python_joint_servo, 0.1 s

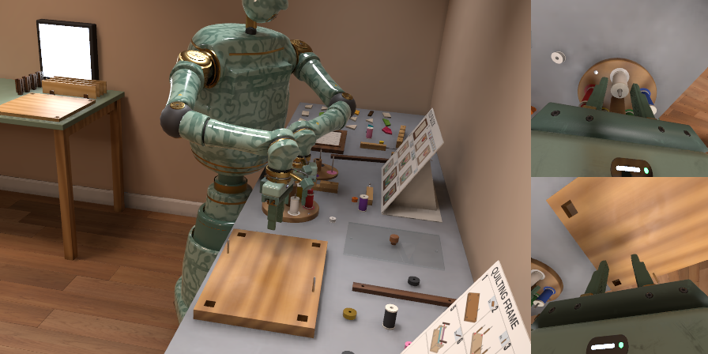R joints 77 50 -77 82 111 -105 41, 538 -341 111, -1 -1 -100, 38 -92 0, 41. L joints 75 -8 -91 73 102 -104 69, 411 -113 61, -1 0 -100, -72 -69 1, 41. Torso joints 333. Base. Camera 1417 -1340 778, -63 68 -38, 72 70 6
right.servo_j([1.351, 0.869, -1.336, 1.424, 1.933, -1.834, 0.723])
right.gripper.move(0.041)
left.servo_j([1.318, -0.143, -1.586, 1.280, 1.778, -1.814, 1.196])
left.gripper.move(0.041)
torso.move(0.333)
base.move(0.000, 0.000, 0.000)

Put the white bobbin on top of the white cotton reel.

left.servo_j([1.325, -0.142, -1.584, 1.285, 1.787, -1.820, 1.202])
